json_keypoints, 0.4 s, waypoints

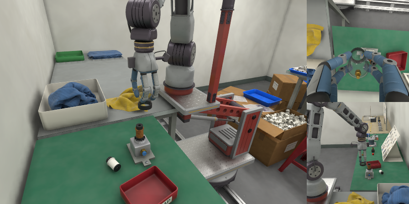R 601 266 182, -1 0 -100, -9 100 0, 27, tips 19 -21 145, 18 21 145, -18 21 145, -18 -21 145. Camera 798 779 433, -36 -81 -45, -92 40 1
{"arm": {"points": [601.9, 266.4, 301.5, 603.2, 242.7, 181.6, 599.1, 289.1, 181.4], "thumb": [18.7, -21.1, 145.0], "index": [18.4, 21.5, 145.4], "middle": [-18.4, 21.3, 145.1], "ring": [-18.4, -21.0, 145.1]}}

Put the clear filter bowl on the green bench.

{"arm": {"points": [583.6, 239.0, 277.0, 573.1, 226.1, 157.1, 593.6, 251.3, 157.0], "thumb": [17.8, 6.4, 131.3], "index": [19.4, -18.5, 122.6], "middle": [-17.4, -17.7, 123.2], "ring": [-17.4, 18.7, 123.3]}}
